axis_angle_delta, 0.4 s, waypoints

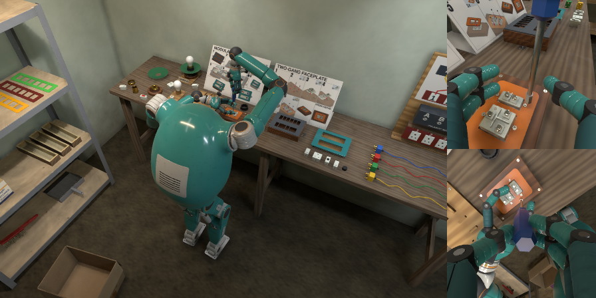R 449 28 1062, 0 1 -100, -57 -82 -1, 15, tips 0 -16 145, 12 16 147, -12 16 147. L 457 36 915, 38 -87 -33, -92 -39 -1, 50, tips 0 34 145, 12 -33 147, -12 -33 146. Base. Camera -874 -666 2171, 59 34 -73, 50 -87 0

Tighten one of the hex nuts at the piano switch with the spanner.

right position: 0.4 -0.2 -1.5; rotation: -0.88 -0.48 0.00 0.7; gripper: 0.1; thumb: 0.0 1.3 -0.5; index: 0.0 -1.1 -0.4; middle: 0.0 -1.1 -0.4
left position: 0.0 0.0 0.0; gripper: 5.0; thumb: 0.0 0.1 0.0; index: 0.0 0.0 0.0; middle: 0.0 -0.1 0.0
base: 0.0 0.0 0.0
